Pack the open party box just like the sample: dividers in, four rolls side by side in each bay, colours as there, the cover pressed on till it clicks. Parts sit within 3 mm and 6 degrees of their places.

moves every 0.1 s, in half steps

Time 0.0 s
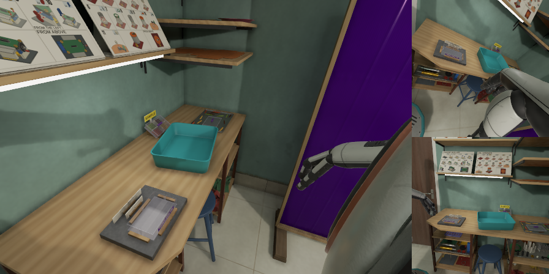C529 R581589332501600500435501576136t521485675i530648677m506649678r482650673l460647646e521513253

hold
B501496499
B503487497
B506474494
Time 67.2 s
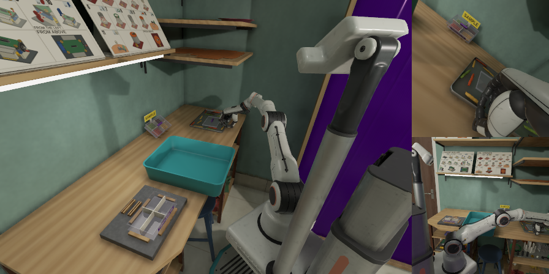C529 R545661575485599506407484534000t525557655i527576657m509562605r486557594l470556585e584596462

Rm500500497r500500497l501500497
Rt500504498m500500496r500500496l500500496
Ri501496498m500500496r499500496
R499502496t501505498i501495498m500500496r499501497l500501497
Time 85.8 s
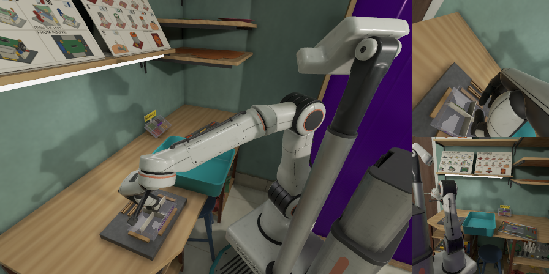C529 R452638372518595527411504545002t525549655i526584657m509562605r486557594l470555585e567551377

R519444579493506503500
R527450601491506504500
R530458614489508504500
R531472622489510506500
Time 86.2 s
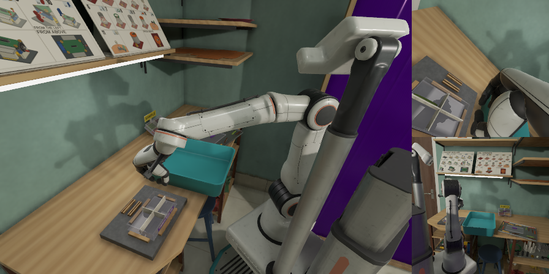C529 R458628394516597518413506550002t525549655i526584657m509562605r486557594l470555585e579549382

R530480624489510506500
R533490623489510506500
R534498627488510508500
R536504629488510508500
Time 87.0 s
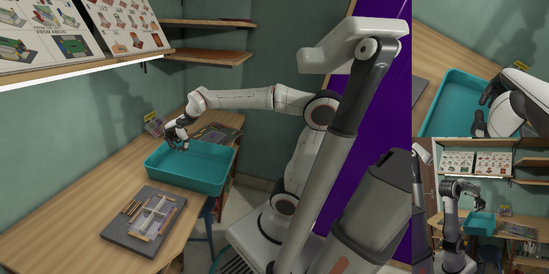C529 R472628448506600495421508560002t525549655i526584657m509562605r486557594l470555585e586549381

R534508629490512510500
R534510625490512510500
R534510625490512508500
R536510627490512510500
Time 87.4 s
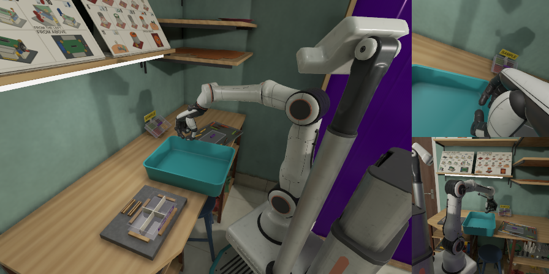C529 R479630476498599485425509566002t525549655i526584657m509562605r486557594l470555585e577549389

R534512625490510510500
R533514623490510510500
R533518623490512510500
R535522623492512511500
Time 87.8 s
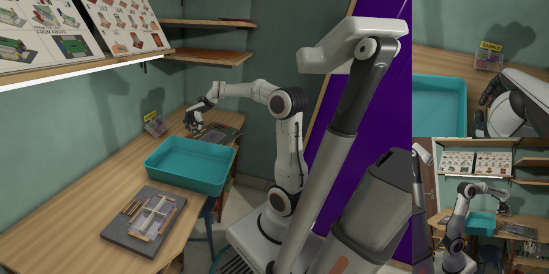C529 R486634503489596476430509571002t525549655i526584657m509562605r486557594l470555585e569553406

R533528621492510511500
R532536616492510509500
R530544614492510509500
R527548601494508509500
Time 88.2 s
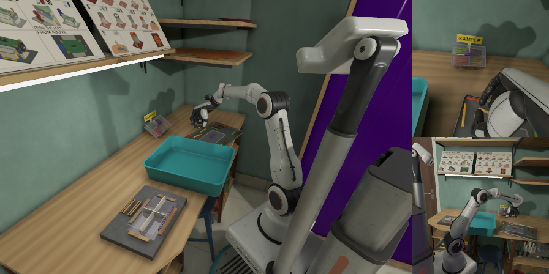C529 R493642528481594470434511574002t525549655i526584657m509562605r486557594l470555585e566563427

R522550584496506507500
R516550562499506506500
R510546541499504504500
R506538522
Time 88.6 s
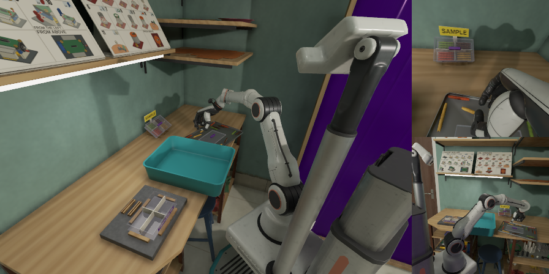C529 R496653541477592468435510576002t525549655i526584657m509562605r486557594l470555585e565573441

R500528508
R498514500502502500500
R498504498
hold
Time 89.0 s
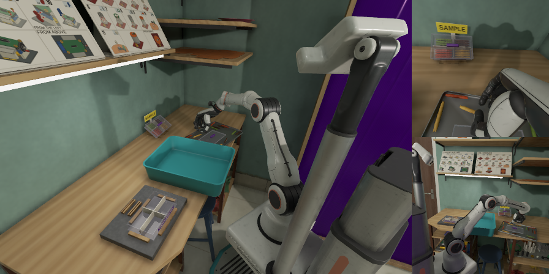C529 R496656542477592469436510576002t525549655i526584657m509562605r486557594l470555585e565574442

hold
hold
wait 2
R501498496
hold
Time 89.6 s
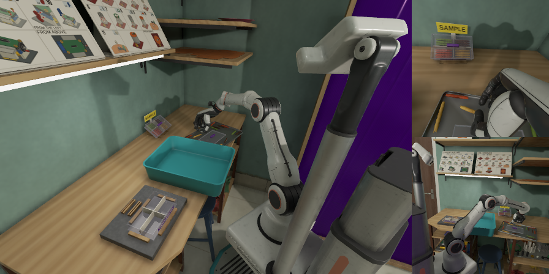C529 R496656541477592469436510576002t525549655i526584657m509562605r486557594l470555585e565574442

hold
R500498498
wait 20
R500512498500490500500
R501526496500482500500
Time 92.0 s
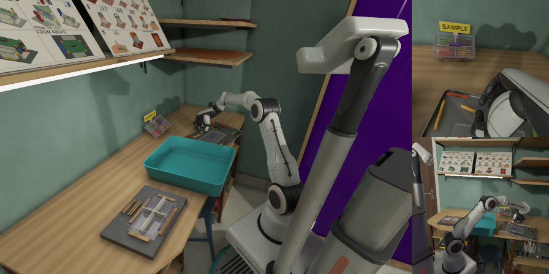C529 R496657541478592468432510573002t525549655i526584657m509562605r486557594l470555585e564575443

R500530498500486500500
R502520498
R502512498
R502508498
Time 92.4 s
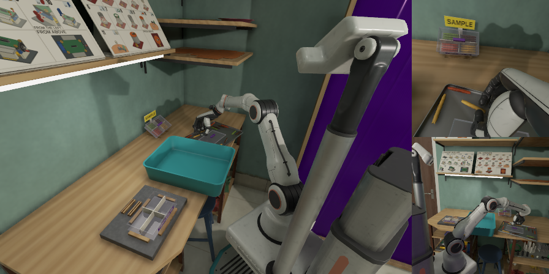C529 R496662541480592467429509570002t525549655i526583657m509562605r486557594l470555585e564577445

R500504498
hold
Ri499502500
Rt500503500i500498500
Rt499505500i500496501
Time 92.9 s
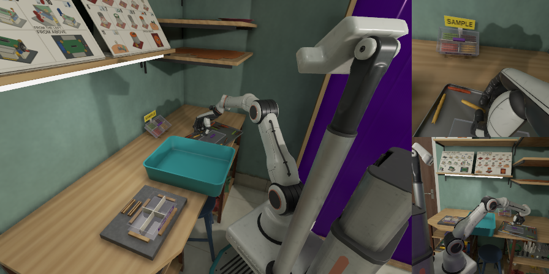C529 R496662541479592467429509570000t525551655i526582656m509562605r486557594l470555585e564577445

R500502498
Rt500504500i501495500
Rt500499500i501494500
Rt500500499i500498498r500500499l500500499
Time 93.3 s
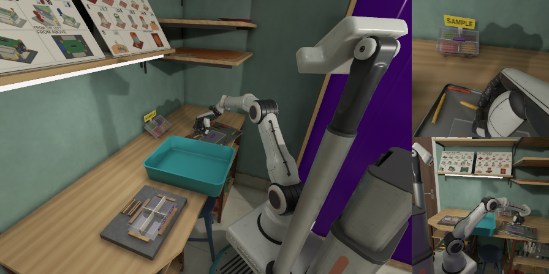C529 R496662541480592467429510570000t524552655i526577658m509562605r486557594l470555585e564578446

Rt501503497i500498497m500500496r500500496l500501497
Rt501504498i500499498m500499495l501500496
Ri500498500m500500495r500500496l501501496
Rm500500495r500500496l500501496
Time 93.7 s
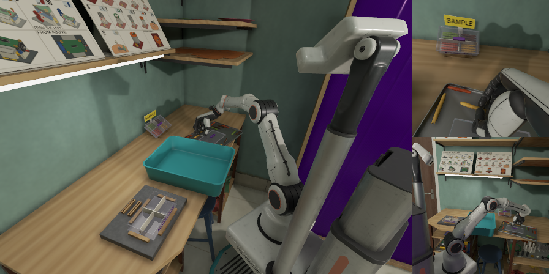C529 R496662541480592467429510570000t524553654i526577657m509562600r486557589l470556580e564578446

Rr499501496
Rm500501497l500501498
Rm500501498r499502498
R500498498
R498490498
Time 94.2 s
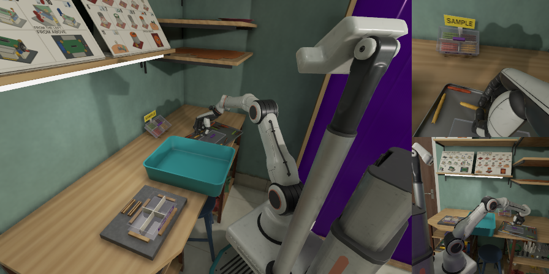C529 R496662541480592467429510570000t524553654i526577657m509563596r486559585l469558577e564578446

R495480495
R482468490
R469460484
R448450473
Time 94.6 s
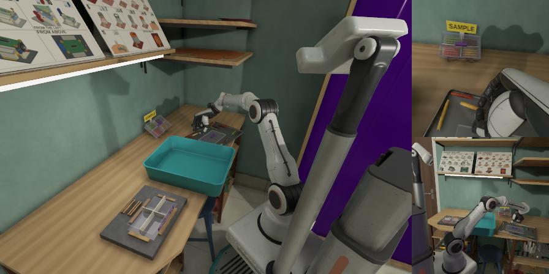C529 R492657539480592467430510570000t524553654i526577657m509563596r486559585l469558577e563576444

R433444466503498496500r500500499l501500499
R415442457505496495500t501504498i501497498m500500498r500501498
R406446449507496495500t501505498m500500497r500501497l500501498
R399446441507496495500t501506498i501496498m500501496r500501497l500501497
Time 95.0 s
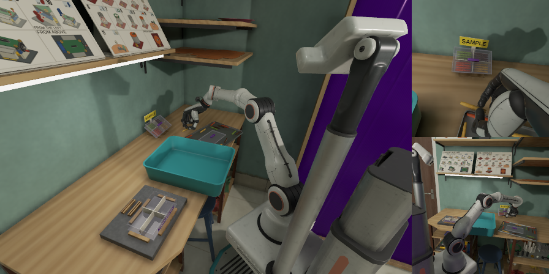C529 R474645531483594469428510569000t524553654i527577657m510563594r486559584l469558576e557573437

R397450435507494495500m500501497r500501497l500501497
R398456429509494494500t501506497i501495497m500501497r500501497
R403460426509494494500r500501498
R405462422509494494500l500500499
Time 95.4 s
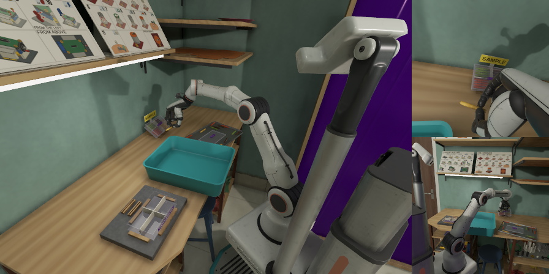C529 R452635516489596475426509567000t525554654i527577657m510564590r486560580l469559573e548571430

R406462416511492494500
R414464410513492494500
R421466403514492493500
R431470397514492493500
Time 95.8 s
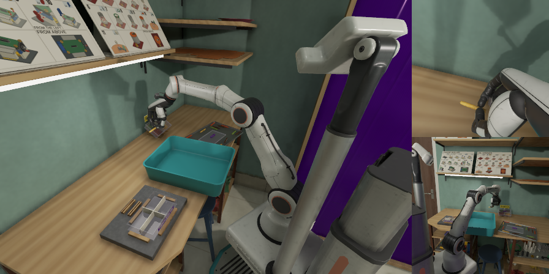C529 R432628497496599483423507563000t525554654i527578657m510564590r486561580l468559572e541569421

R441472388514490491500
R453474379516490491500
R466480375516490491500
R484486373516490491500
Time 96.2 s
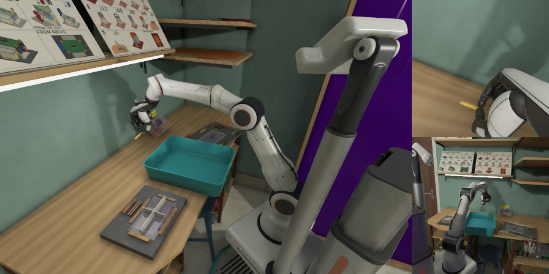C529 R421623471504600495419506559000t525554654i527578657m510564590r486561580l468559572e539565408

R501492372516490491500
R518496369516490491500
R530502371516490491500
R543506378514490493500
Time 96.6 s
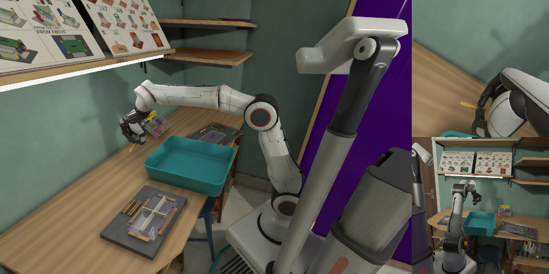C529 R424623444510599509416503553000t525554654i527578657m510564590r486561580l468559572e548557394

R554510382512492492500
R564512384512492492500
R571516390510492492500
R576518395507494493500
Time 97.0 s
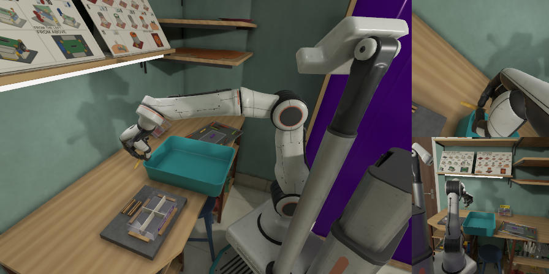C529 R437625419512597520412501548000t525554654i527578657m510564590r486561580l468559572e563551385

R579520399507496493500
R584522405507496493500
R585526409505496493500
R582526416505496493500
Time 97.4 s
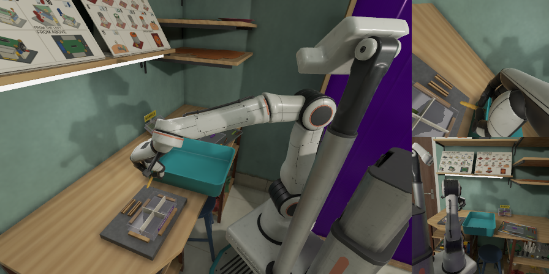C529 R454630397513595527411499545000t525554654i527578657m510564589r486561580l468559572e578549382

R573526431504498493500
R560526445
R547526458499500496500
R534524474
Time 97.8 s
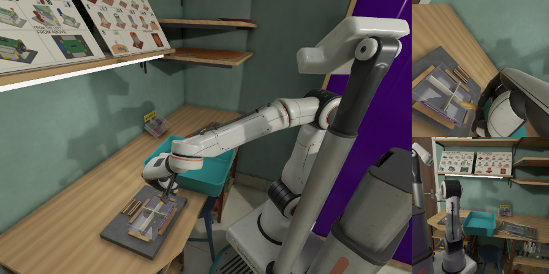C529 R467636384514594531410499543000t525554654i527578657m510564589r486561580l468559572e586549384

R522522484
R511512494
Ri500496498m500500499r499501499
Rt501504498i500498499m499500500r499501500
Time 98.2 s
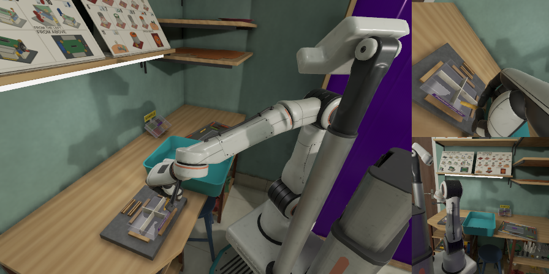C529 R470639382515594530410501544000t525554654i526578657m510564589r486561580l468559572e587549384

Rt501503499m500499502r500500502l501500502
Rm500499504r500499503l501499503
Rm500499504r500499503
Rr500499502l501499502
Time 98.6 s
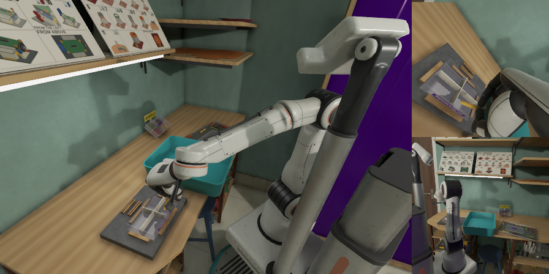C529 R470639382516594530410501544000t525554655i526578657m509563593r486560583l469558575e587549384

R504500503
hold
hold
hold
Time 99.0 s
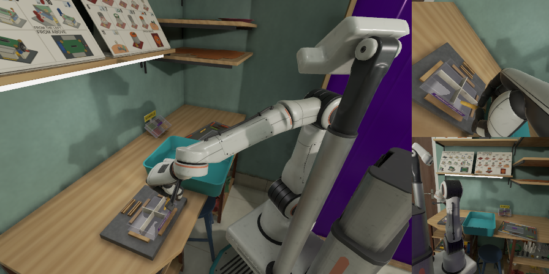C529 R470639382516594530410501544000t525554655i526578657m509563593r486560584l469558576e587549384

R500516498499496496500
R499532494497494493500
R499536494m500500501
R500530498500498500500t500504498i500497499
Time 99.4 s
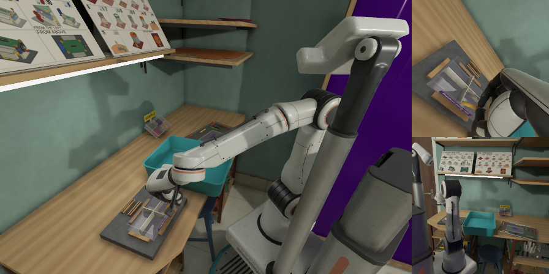C529 R470645381518594529409505541000t525554655i526578657m509562594r486560584l469558576e584549383

R502520498t500503498i500498499m500500499r500500499l501500499
R502510500t500502499m500500499
Rt500501500i500499500m500501500r499500500l500501500
Rt500499500i500501500m500500501r500500501l500500501
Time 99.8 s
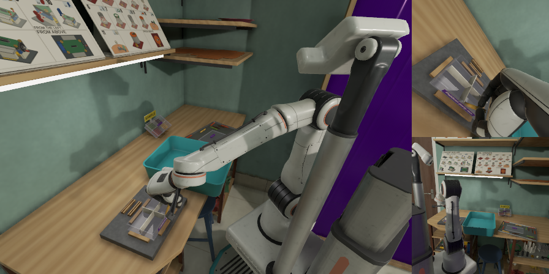C529 R470648381518594529409504541000t524554655i526578657m509563593r485560583l469558575e583549383

Rt500498500i500502500
Rt500498500i500502500
Rt500496500i499505500m500500503r500499503l500500502
Rt500497500r500500504l500500504
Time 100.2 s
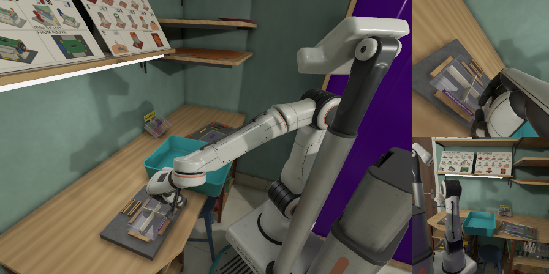C529 R470647381517594529409504541001t524550655i526582657m509562596r486559586l469557577e583549383

Rm500500503r500501505l500500504
Rm500500503r500500503
R500498500m500500503r500500503l500500502
Rm500500503r500499502l501500502
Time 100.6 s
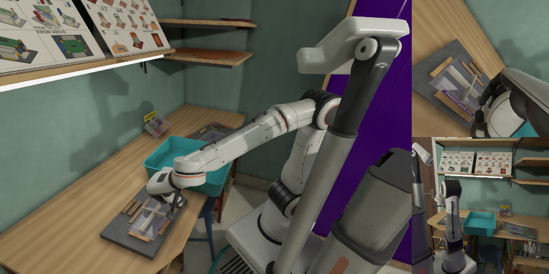C529 R470647381517594529409504541003t524549655i525584657m509562599r486559590l469557581e583549383

Rm500500503r500499502
Rm499500503r500499502l501499502
Rm499500503r500499502
Rm500500503
R502496502m500500503r500499501l501499501
R501484504
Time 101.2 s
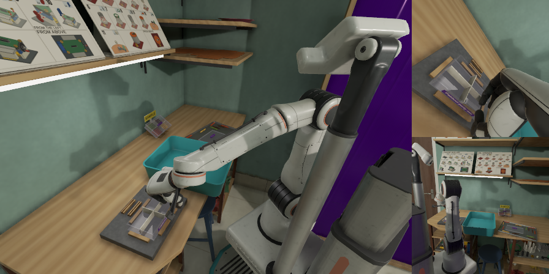C529 R470647381518594529409504541003t524549655i525584657m509562605r486557594l470556584e583549383

R503470507
R503454517
R504444531498500500500
R508434555496500499500
